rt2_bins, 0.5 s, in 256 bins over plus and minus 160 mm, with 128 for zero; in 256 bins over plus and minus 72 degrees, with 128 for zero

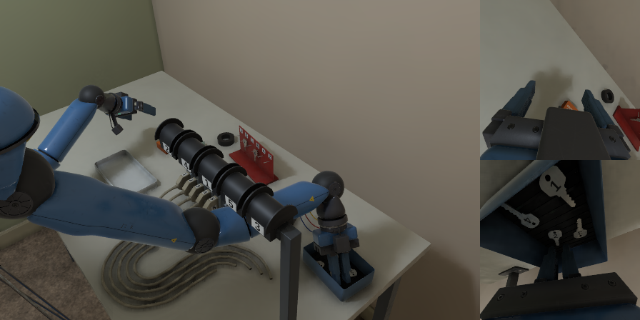R 449 -667 30, -40 -35 -85, 66 -75 0, 14. L 741 146 120, 74 -8 -67, 18 -93 31, 94. Camera -180 -774 887, 68 39 -62, 46 -88 -5

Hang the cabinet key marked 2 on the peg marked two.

0 130 128 123 119 139 126 217 128 128 128 128 128 128 0
